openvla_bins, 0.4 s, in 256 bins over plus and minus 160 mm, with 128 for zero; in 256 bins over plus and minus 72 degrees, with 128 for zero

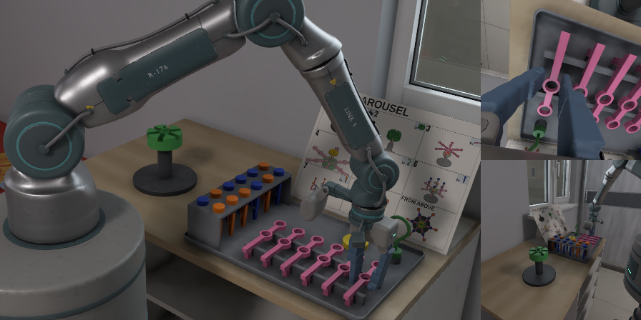R 238 238 1361, -5 90 43, -78 -30 54, 28. Base. Camera 835, 3 -90 -44

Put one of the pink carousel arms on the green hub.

129 116 123 128 128 128 53 128 128 128
